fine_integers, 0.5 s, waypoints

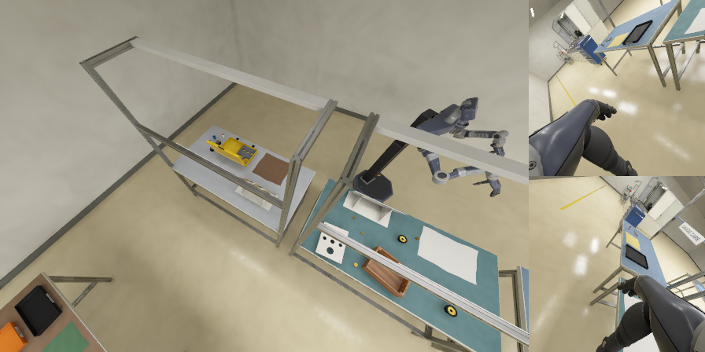R 580 -117 1199, 0 0 -100, 98 18 0, 96, tips 15 -12 123, 21 106 124, 4 106 125, -13 107 122, -28 104 102. L 467 342 1128, 0 0 -100, -100 0 0, 96, tips 15 12 123, 21 -106 124, 4 -106 125, -13 -107 122, -28 -104 102. Base. Camera 203 -1907 2501, -45 26 -86, 53 85 -3
58026,-11688,119895,20091,24135,0,9600,1498,-1203,12307,2110,10566,12424,397,10634,12532,-1253,10670,12162,-2814,10437,10222,46699,34191,112787,22189,-22185,-5,9600,1507,1202,12308,2108,-10567,12423,399,-10621,12530,-1252,-10689,12154,-2812,-10438,10222,0,0,0

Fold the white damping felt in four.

58026,-11803,119868,20062,24107,61,9600,1492,-1201,12307,2111,10562,12425,393,10631,12533,-1256,10666,12164,-2815,10434,10224,46711,34119,112803,22200,-22194,-37,9600,1507,1202,12308,2108,-10567,12423,400,-10621,12530,-1252,-10689,12154,-2812,-10438,10221,11371,-1648,-1528
